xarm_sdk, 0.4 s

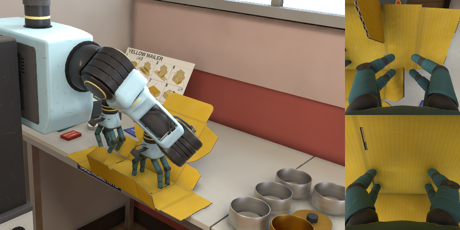R 416 -62 795, 0 0 -100, 0 100 0, 103, tips 19 -60 130, 19 59 131, -19 59 131, -19 -58 131. L 425 154 831, 0 0 -100, 4 100 0, 32, tips 19 25 130, 19 -23 130, -19 -23 130, -19 23 130. Base. Camera -592 -978 1520, 72 60 -35, 65 -76 6
right.set_servo_cartesian([416.4, -62.0, 794.9, 179.8, 0.2, 179.7])
right.set_gripper_position(783)
right.move_thumb(18.7, -59.9, 130.5)
right.move_index(18.6, 59.1, 130.9)
right.move_middle(-18.6, 58.7, 131.0)
right.move_ring(-18.6, -58.3, 131.4)
left.set_servo_cartesian([425.1, 153.8, 831.0, -179.8, -0.2, 177.8])
left.set_gripper_position(240)
left.move_thumb(18.6, 25.0, 129.9)
left.move_index(18.6, -22.7, 129.7)
left.move_middle(-18.6, -22.8, 129.7)
left.move_ring(-18.6, 23.0, 129.8)
base.move(0.0, 0.0, 0.0)

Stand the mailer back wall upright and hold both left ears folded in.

right.set_servo_cartesian([415.7, -63.5, 783.6, 180.0, 0.0, 180.0])
right.set_gripper_position(672)
right.move_thumb(18.7, -57.9, 131.5)
right.move_index(18.6, 57.2, 131.9)
right.move_middle(-18.6, 56.8, 132.0)
right.move_ring(-18.6, -56.4, 131.4)
left.set_servo_cartesian([425.8, 153.9, 826.7, -179.8, -0.1, 177.9])
left.set_gripper_position(330)
left.move_thumb(18.6, 30.4, 130.8)
left.move_index(18.6, -30.1, 130.6)
left.move_middle(-18.6, -30.1, 130.6)
left.move_ring(-18.6, 30.4, 130.7)
